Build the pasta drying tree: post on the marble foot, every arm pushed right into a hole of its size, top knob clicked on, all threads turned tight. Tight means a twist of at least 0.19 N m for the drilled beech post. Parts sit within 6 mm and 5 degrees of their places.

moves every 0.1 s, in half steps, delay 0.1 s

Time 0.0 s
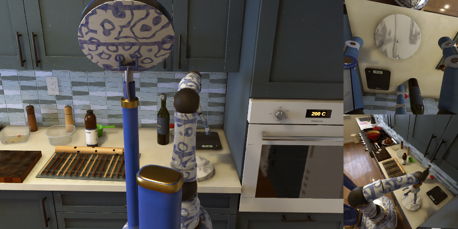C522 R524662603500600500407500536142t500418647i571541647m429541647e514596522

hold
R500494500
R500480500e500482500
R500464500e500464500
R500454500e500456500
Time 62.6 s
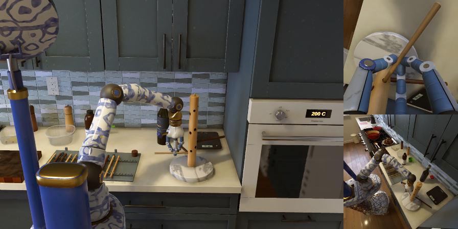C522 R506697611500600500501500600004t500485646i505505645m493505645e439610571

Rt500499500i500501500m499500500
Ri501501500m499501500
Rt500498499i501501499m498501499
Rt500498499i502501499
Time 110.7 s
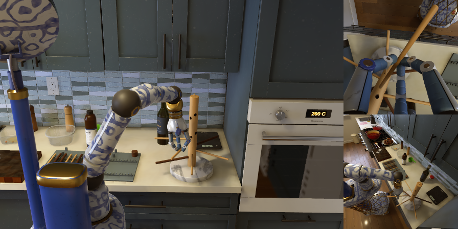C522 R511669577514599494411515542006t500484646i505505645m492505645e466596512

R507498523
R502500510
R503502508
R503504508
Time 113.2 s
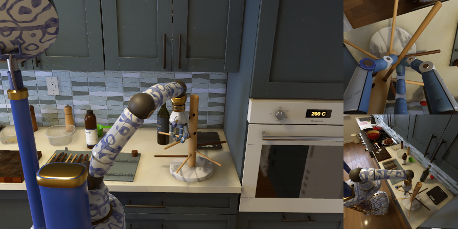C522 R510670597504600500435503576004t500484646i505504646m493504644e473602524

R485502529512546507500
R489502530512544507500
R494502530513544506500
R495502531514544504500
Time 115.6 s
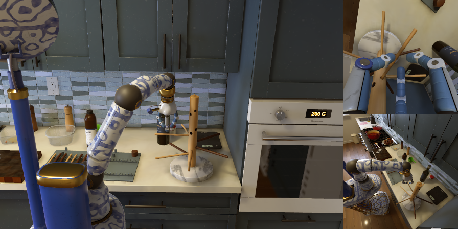C522 R496660611502598521505479598025t500479647i518510646m483510646e462594524

hold
hold
R497498501
R495492502503498499500
R490484502505494498500
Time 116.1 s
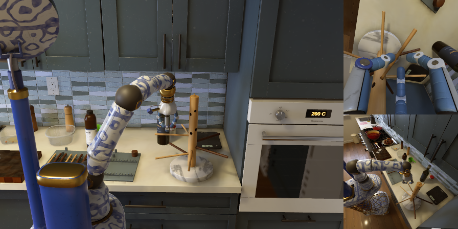C522 R495660611502598521504478598025t500479647i518510646m483510646e462594524

R484476502506492496500
R476468505507490494500e481490483
R471462507508486491500e481490479
R466456507509484489500e475488476
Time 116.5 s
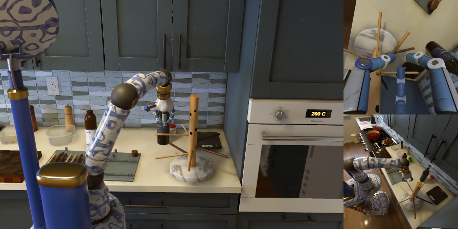C522 R491653612504596527496473596025t500479647i518510646m483510646e458592520

R457454508510480487500e469484476
R450454509511478485500e463484475
R441456509510476482500e458484477
R434462511507474479500e453484482
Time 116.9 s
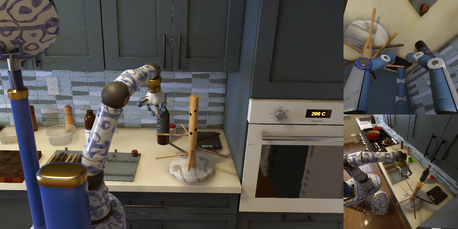C522 R480644614511593535477468592025t500479647i518510646m483510646e449588515

R426472514503472477500e448484488
R423484517499470478500e445486496
R418498517497468477500e443488501
R416514518493466475500e442490508
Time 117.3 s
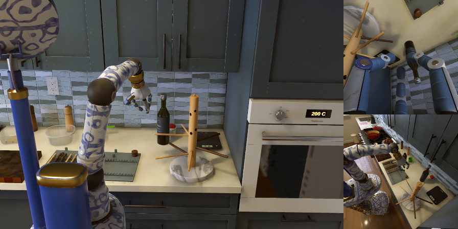C522 R464641618519590538452474584025t500479647i518510646m483511646e437585514

R414532517489466476500e444494519
R415550520485464478500e447496527
R418568517482464481500e453500534
R425582511479464484500
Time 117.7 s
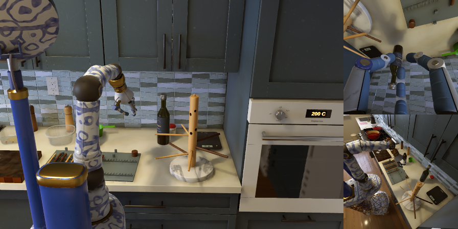C522 R446652621525591534429493570025t500479647i518510646m483511646e426584519

R430592505477464488500
R433598499475466491500e476506546
R439602491476468496500e487508549
R442606483474466500500e497510551
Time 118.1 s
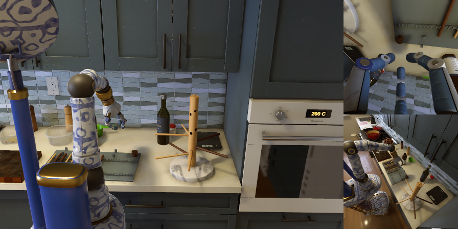C522 R431676620523595522413511547025t500479647i518510646m483511646e420586529

R442600477474468504500e503510547
R447588472477470507500e509510543
R450580470480472511500e516510539
R454568471484476513500e520512535
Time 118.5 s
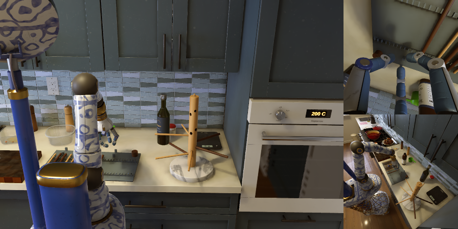C522 R420693615516598511405512528025t500479647i518510646m483511646e422588539

R456558470485478513500e522512529
R461548470486480511500e522510525
R464536473489482510500e522508520
R468528478493484512500e521506516
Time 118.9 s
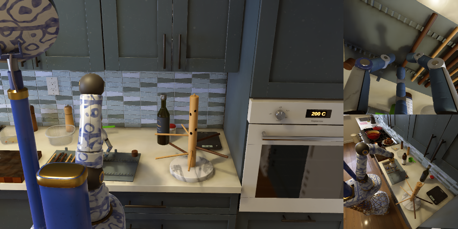C522 R411704608507600503401507512025t500479647i518510646m483511646e426590545

R476520481493488510500e519506512
R480516485494492508500e516506509
R487510490498494506500e510504507
R493504495
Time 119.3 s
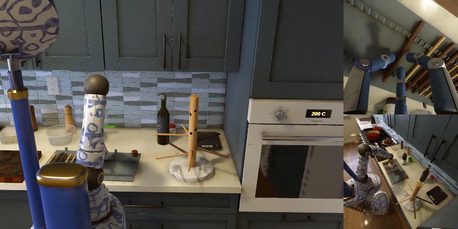C522 R407707605501600500400501505025t500479647i518510646m483511646e429591547

R498500499499500502500
hold
R500500500
hold
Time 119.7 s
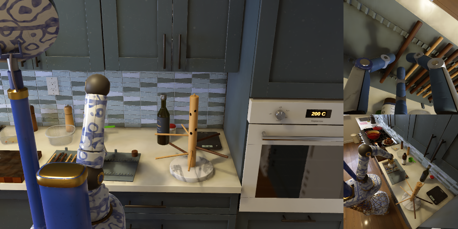C522 R406707605500600500400500505025t500479647i518510646m483511646e430591547

R500506504
R498524521
R497540531
R500538526
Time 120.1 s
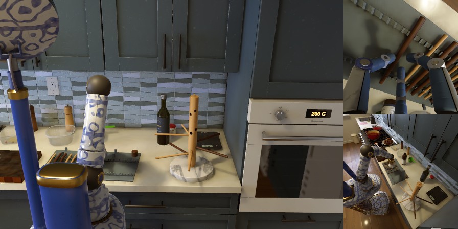C522 R406712608500600499400500505025t500479647i518510646m483511646e431594553

R501526513
R500514504
R499508502t500504500i497498500m503498500
Rt500505500i496498500
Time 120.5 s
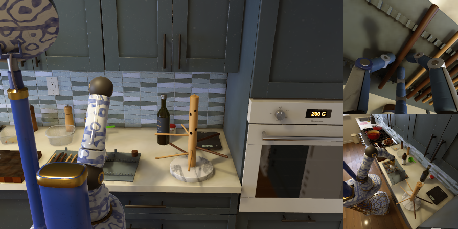C522 R406716610500600500400500505024t500480647i517510646m483510646e431597557

Rt500505500i496498500m504498500
Rt500501500i496498500m504497500
Ri496497500m504497500
Ri495497500m499500500
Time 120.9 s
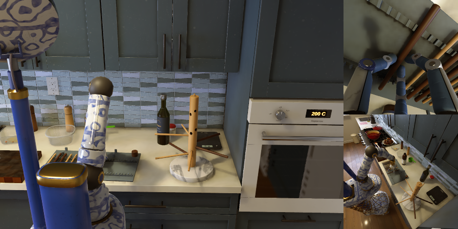C522 R406716610500600500400500505017t500482647i513508647m487508647e431597557

Ri495497500
Rt500501499i495497499
Ri495496499m499500500
Ri495496499
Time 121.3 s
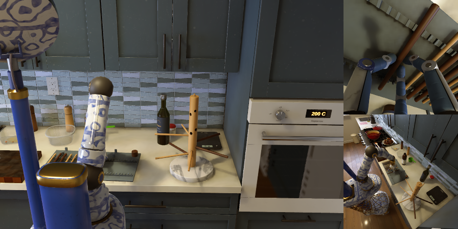C522 R406716610500600500400500505015t500481647i509507647m485509647e431597557

Ri495496499
Rt500504499i497496498m503498499
Rt500507497i494494495m507496497
Ri494494495
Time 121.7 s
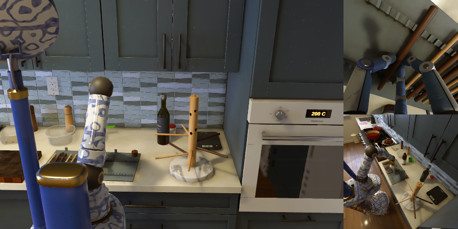C522 R406716610500600500400500505011t500482647i506506647m488507646e431597557

R500498500t500507497m506497497
R500492500m502498499
R500482500
R500466500
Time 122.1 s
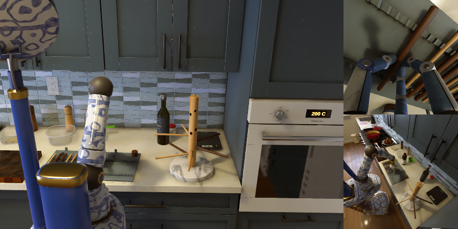C522 R406714610500600500400500505009t500482647i504506646m490507645e431596556

R504450500
R513430495500504500500
R532420488499506497500i497493497m502497499
R562426472497508497500
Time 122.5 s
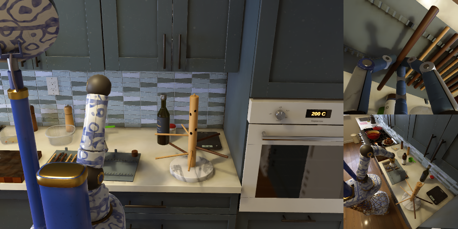C522 R409701609501600500400501507009t500482647i504506646m490506645e430591545

R588438462497510497500
R604448456498514495500
R610454452498516495500
R613458451496516494500
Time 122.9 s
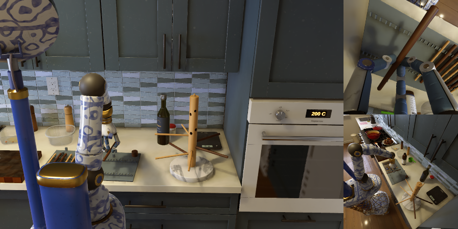C522 R433688599504600500402504518008t500482647i505505646m490506645e428586529

R615458452496516494500
R615458452496518494500
R613460451497518492500
R613460451497516492500
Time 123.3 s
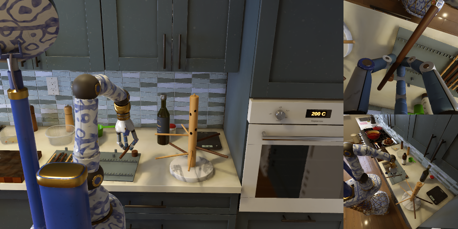C522 R454680591507600498404507528008t500482647i505505646m490506645e425584521

R616458450497516492500t500507497i498493497m500497499
R617460451496516494500
R617460453496516494500
R617460453497514492500
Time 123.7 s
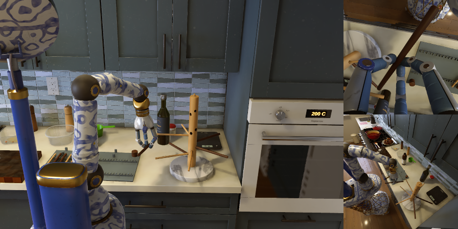C522 R479671581510599495409511539008t500482647i504505646m490506645e427584519

R615462452498510495500
R609466456498508495500
R600474470
R580488496
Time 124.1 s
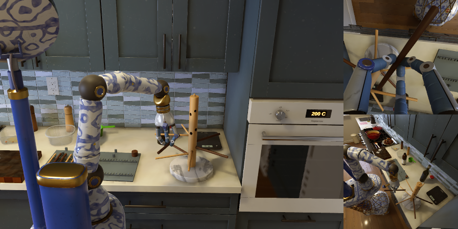C522 R502664572512599494411514544008t500482647i504505645m490506645e434585522

R556502516
R529504515
R508502506
hold
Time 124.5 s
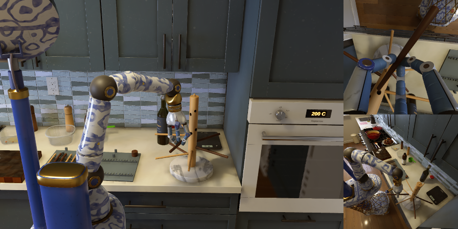C522 R509664574513599494411514544008t500482647i504505645m490506645e440587526

R500500500
hold
hold
R503508523
R507516544
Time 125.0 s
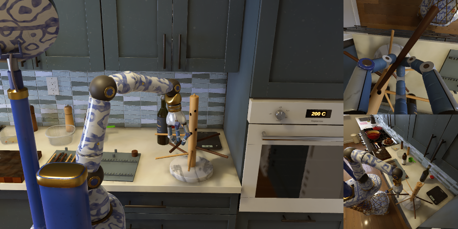C522 R510665576513599494411515544008t500482647i504505645m490506645e441587527

R507514540
R504504521
R502502510
R503502508
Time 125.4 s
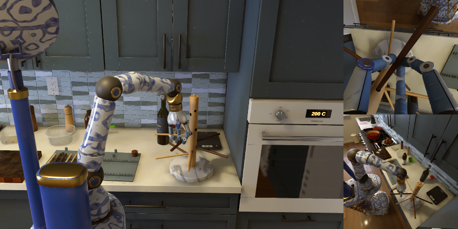C522 R511667582513599493411515544008t500482647i504505645m490506645e444588530

R503504508
R502502505
R502504505
R502504505e511504500
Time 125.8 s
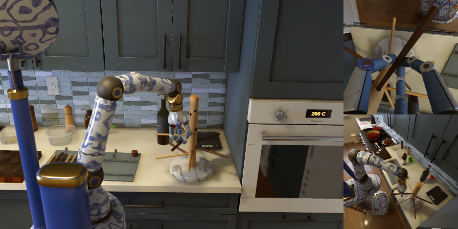C522 R511668583513599494411515544008t500482647i504505645m490506645e445589531

R503504508
R504502506
hold
R500500500
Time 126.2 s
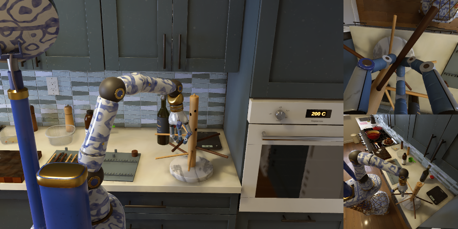C522 R512668584513599494411515544008t500482647i504505645m490506645e447590531

hold
hold
R508498512t500511495i497492497m501496499
R514496523t500513494i494490495m505494497
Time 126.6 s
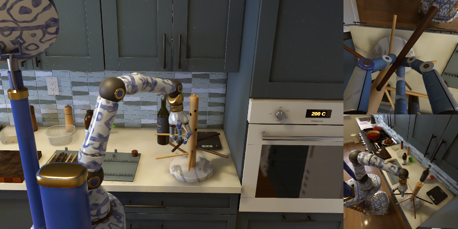C522 R512668585513599494411515544008t500482647i504505645m490506645e447590532

R518498534500498500500
R515498535500500500500i494489495
R502498525503514503500
R488500519506530507500
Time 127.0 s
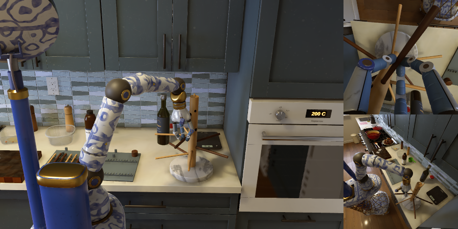C522 R514668592511599494414513550007t500482647i504505646m491505644e452593537

R479500519509540510500
R476500525510546511500
R479498528511550509500
R481498529511550509500
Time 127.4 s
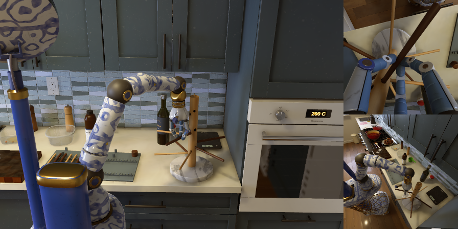C522 R510668596503600497432504574007t500482647i504504646m491505645e452594538

R482500531513550510500
R486500533514550508500
R490498533515550506500i495489495m503495498
R494498534515550505500
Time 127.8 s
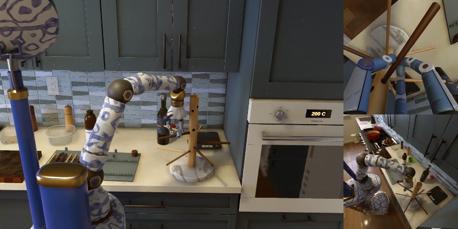C522 R506667603498600506464493593007t500482647i504504646m491505645e452594540

R500498535516550503500
R503498534516550503500
R506498531515544500500
R507500525513536499500t500510496i495493496m501496499
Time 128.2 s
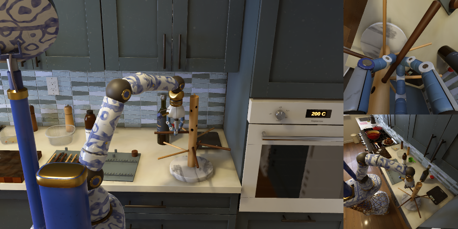C522 R506667611500599517498483599007t500482647i504504646m491505645e451594540

R503500512509522500500t500503499i499497499m500499500
R503500503t500499500i501500500m499500500
Rt500499500i501500500m499501500
Rt500499500i502501500m498501500
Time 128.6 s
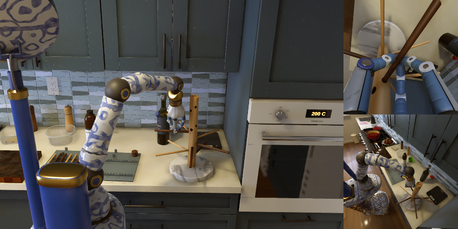C522 R506667613502598521508479597010t500480647i506505647m490506645e450593540

Rt500498500i502501500m498501500
Rt500497499i504502500m497502500
Rt500497499
Rt500499500i506502500m497502501
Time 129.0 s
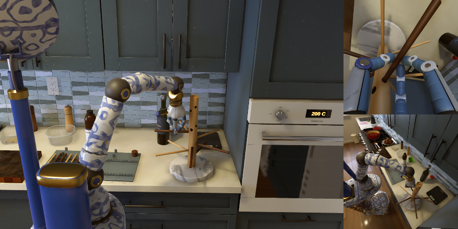C522 R507667613502598521508479597016t500477647i509507646m488507645e450593540

Rt500502500i508503500m497502501
R500496500i508503500m496502501
R497486497
R492476494
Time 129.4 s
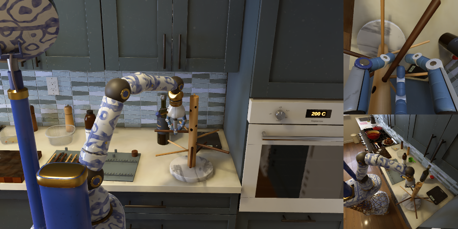C522 R506666613502598521508479597024t500479647i517510646m484509646e450593540

R475466493500502500500m498501500
R459460495499502502500
R453466497
R460478498
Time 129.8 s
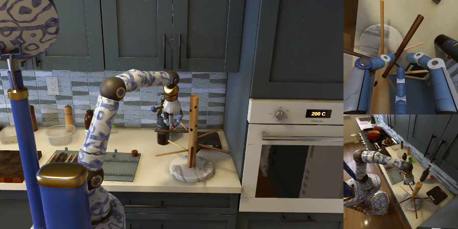C522 R499659611502598521509479597026t500479647i518510647m482510646e445590536

R476488500
R489496500
hold
hold
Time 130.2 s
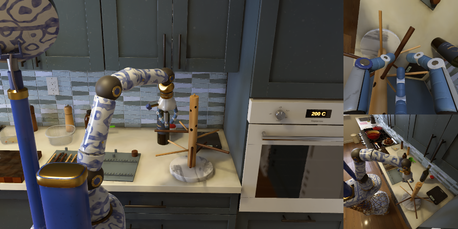C522 R496657611502598520509479597026t500479647i518511647m482510646e443589535

hold
R463504499500492500500
R425510496499480497500
R396516494497468497500
R382520495494460498500
